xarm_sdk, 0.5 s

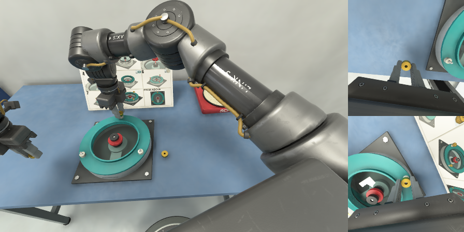R 595 17 82, 0 0 -100, 79 -61 0, 24. L 498 296 104, 0 0 -100, -44 -90 0, 24. Base. Camera 123 -30 527, 62 -26 -74, -39 -92 0
right.set_servo_cartesian([594.9, 17.3, 82.3, -179.9, 0.1, 52.5])
right.set_gripper_position(183)
left.set_servo_cartesian([497.8, 296.4, 104.1, 179.8, -0.1, -26.3])
left.set_gripper_position(184)
base.move(0.0, 0.0, 0.0)

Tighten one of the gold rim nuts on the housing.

right.set_servo_cartesian([594.7, 17.6, 82.8, -179.9, 0.1, 9.9])
right.set_gripper_position(298)
left.set_servo_cartesian([497.5, 296.0, 104.6, 179.8, -0.1, -26.3])
left.set_gripper_position(0)
